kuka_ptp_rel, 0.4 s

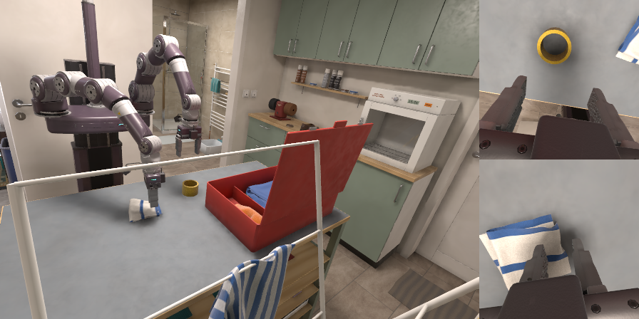R joints -28 75 3 53 -6 42 -46, 576 63 910, 15 -1 -99, 97 -20 14, 34. L joints 10 28 19 96 0 37 -10, 458 262 1045, -1 -1 -100, 1 -100 1, 80. Torso joints 819. Base. Camera 1373 -227 1462, -70 61 -38, 61 78 13

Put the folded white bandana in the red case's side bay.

R: PTP_REL {A1 0.10, A2 -4.57, A3 1.78, A4 4.68, A5 -0.15, A6 -0.15, A7 9.22}
R: GRIP(33.9)
